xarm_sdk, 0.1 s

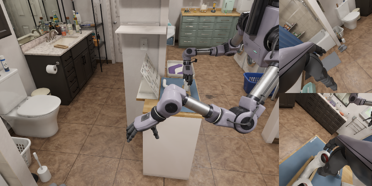R 314 -390 163, 0 0 -100, -14 99 0, 62, tips 15 8 124, 24 85 125, 5 85 126, -11 40 66, -27 38 59. L 593 425 331, 0 0 -100, -100 0 0, 96, tips 15 12 123, 26 -105 124, 5 -106 125, -16 -106 122, -40 -102 103. Base. Camera 522 996 919, 12 -83 -54, -99 -14 -2
right.set_servo_cartesian([313.5, -389.6, 163.4, 179.8, 0.3, -171.9])
right.set_gripper_position(548)
right.move_thumb(14.6, 8.4, 124.3)
right.move_index(24.0, 85.1, 125.4)
right.move_middle(5.0, 85.3, 125.5)
right.move_ring(-11.3, 40.3, 65.7)
right.move_little(-27.1, 37.7, 59.4)
left.set_servo_cartesian([592.6, 424.8, 330.7, -180.0, 0.0, -90.0])
left.set_gripper_position(850)
left.move_thumb(15.0, 12.0, 123.1)
left.move_index(25.9, -105.5, 124.4)
left.move_middle(5.0, -106.2, 125.3)
left.move_ring(-16.1, -106.4, 121.7)
left.move_little(-39.7, -102.1, 103.2)
base.move(0.0, 0.0, 0.0)

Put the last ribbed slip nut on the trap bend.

right.set_servo_cartesian([313.3, -389.8, 163.5, 179.8, 0.1, -172.0])
right.set_gripper_position(508)
right.move_thumb(14.6, 11.9, 124.3)
right.move_index(24.0, 82.1, 125.4)
right.move_middle(5.0, 81.8, 125.6)
right.move_ring(-11.5, 39.9, 65.2)
right.move_little(-27.1, 37.7, 59.5)
left.set_servo_cartesian([592.6, 425.0, 330.6, -180.0, 0.0, -90.0])
left.move_thumb(15.0, 11.9, 123.1)
left.move_index(25.9, -105.4, 124.4)
